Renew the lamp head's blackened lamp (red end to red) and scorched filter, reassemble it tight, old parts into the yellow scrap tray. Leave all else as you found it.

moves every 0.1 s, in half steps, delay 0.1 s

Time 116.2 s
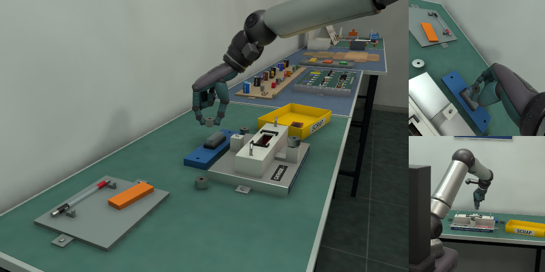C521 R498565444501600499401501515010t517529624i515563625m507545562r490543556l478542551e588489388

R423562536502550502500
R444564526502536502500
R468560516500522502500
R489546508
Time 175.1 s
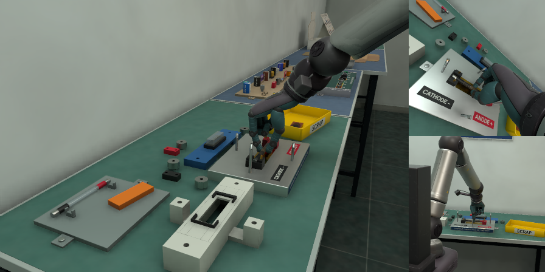C521 R533575427500600500410500543000t515535624i516556626m506544571r490540563l479540557e610469370

Rm500500497r500500497l500500498
R504494499
R504474499m500500497r500501497l500501498
R504446501
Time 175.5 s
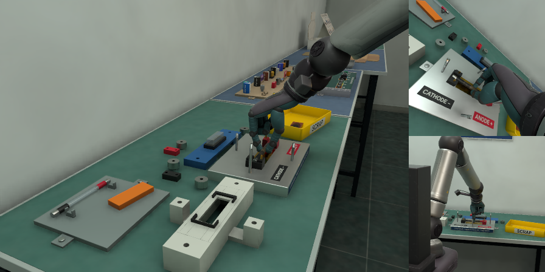C521 R533574427500600500410500543000t515536624i516556626m506544567r490540560l479540554e610468370

R508416513500502500500
R516398530500504500500m500500497r500501498l500501498
R529406558500506500500
R539426582500508500500
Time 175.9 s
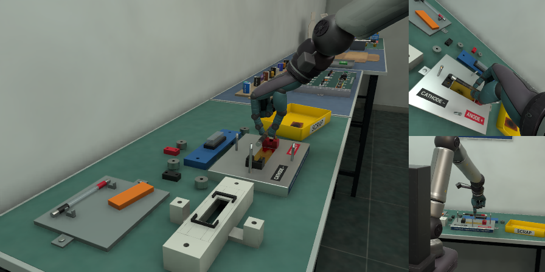C521 R534560430500600500410500545000t515535624i516555625m506544564r490541557l478541552e614466364

R549454603500510500500
R552476610500512500500t501509497m500501499r500502499
R555494614500512500500
R555506614500512500500
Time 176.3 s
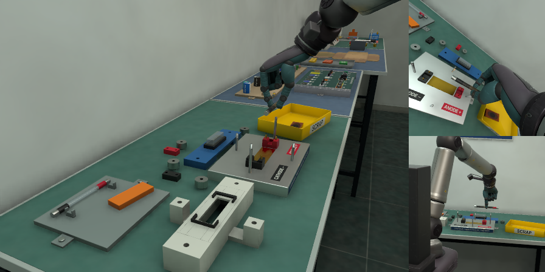C521 R541553445500600500413500549000t515535624i516555625m506545563r490542556l478542551e614467368

R553514614500512502500
R553522614500510502500
R553528612500510502500e488538571
R554534610500510500500
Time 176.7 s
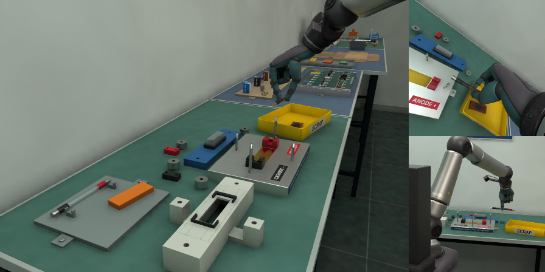C521 R550555465500600500417500555000t515535624i516555625m506545562r490543556l478542551e613472379

R552538608502512500500
R549542605502512500500
R548546599502510500500
R542546586500508500500
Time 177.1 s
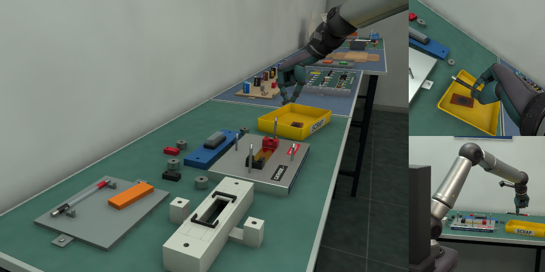C521 R561562487500600500421500561000t515535624i516555625m506545562r490543556l478542551e611482396

R529542560500506500500
R519532535
R509516515
hold
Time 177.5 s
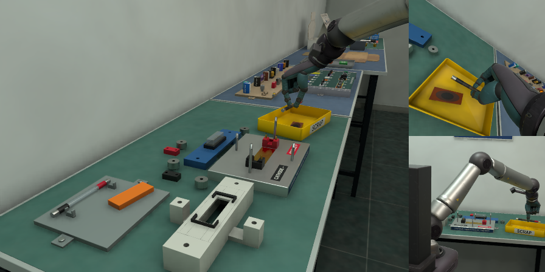C521 R566570498500600499423501564000t515535624i516555625m506545562r490543556l478542551e612489403

Ri501492498
hold
hold
hold
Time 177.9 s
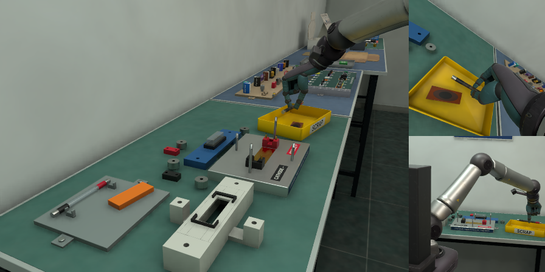C521 R566570498500600500423500564000t515535624i516555626m507545562r490543556l478542551e612489403

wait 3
R499498496
hold
hold
R502498498
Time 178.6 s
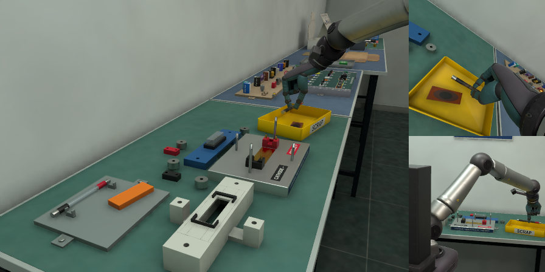C521 R566570498500600500423500564000t515535624i516555626m507545562r490543556l478542551e612488403

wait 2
R502510498
R502530498
R502546498
R500552500
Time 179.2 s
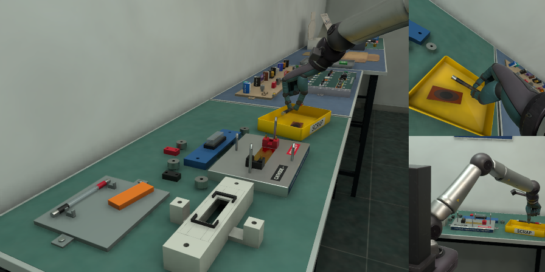C521 R566572498500600500423500564000t515535624i516555626m507545562r490543556l478542551e612489403

R500544498
R500530498
R502516498
hold
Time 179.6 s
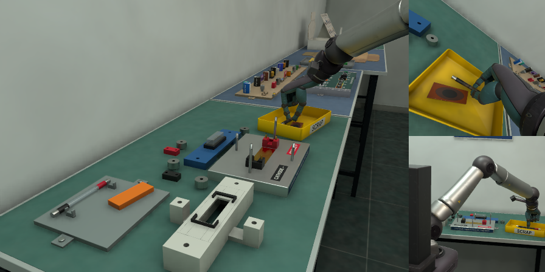C521 R566581498500600500423500564000t515535624i516555626m507545562r490543556l478542551e612492406

hold
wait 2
R502494498t501507498i501494498
R502490498t500502499i500498499
Rt500499500i500501500
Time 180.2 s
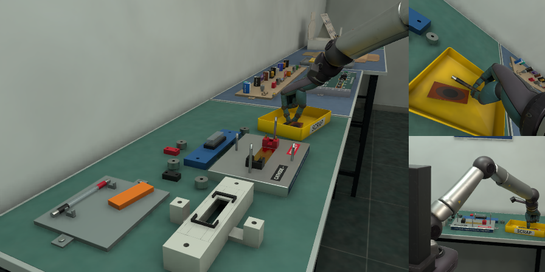C521 R566581498500600500423500564000t515535624i516556626m507545562r490543556l478542551e612492406

Rt500497500i500503500
Rt500495500i499507500m500500501
Rt500491500i499512499m500500502r500499502l500500503
Rt500495500i499508499m500498507r500498506l501498505
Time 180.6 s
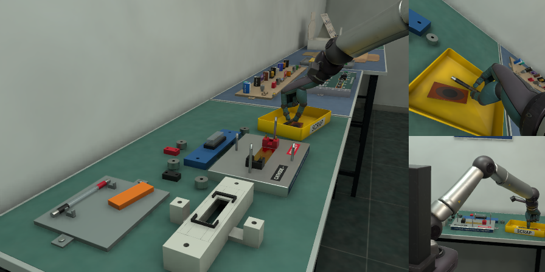C521 R566580498500600500423500564005t515532624i516558626m507545562r490543556l478542551e612491406

Rt500498500m500498508r500498504l500499503
R500494498t500501500m500499504r500498506l501498505
R495474493i500499500m500500502r500499505
R485454484m500500502
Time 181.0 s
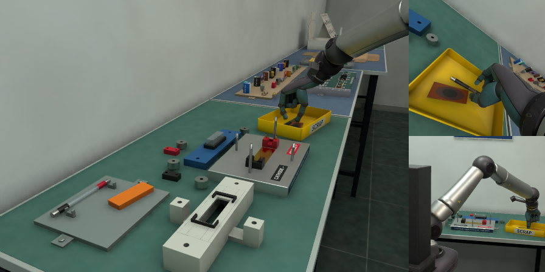C521 R566580498500600500423500564012t515527624i515567625m507543569r490540562l478540557e612491405

R460442460l500500502
R434444437500498500500r500500501
R414456418500496500500m500500502r500500501
R407466411500494500500m500500502
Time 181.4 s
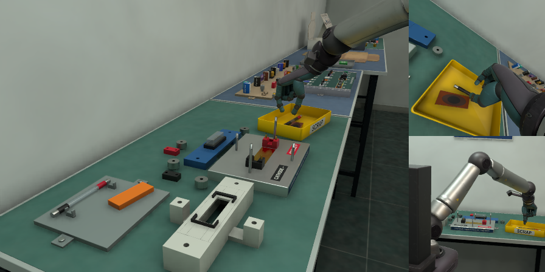C521 R558571491500600500423500563012t515528624i515566625m507543571r490540565l478539559e608485398

R404476410500494500500
R404482410500494500500m499501502
R404488410
R404490410500496500500
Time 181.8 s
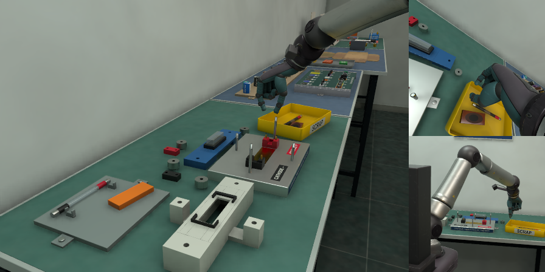C521 R541567475500600500421500561012t515528624i515566625m506543574r490540566l478539560e602480388

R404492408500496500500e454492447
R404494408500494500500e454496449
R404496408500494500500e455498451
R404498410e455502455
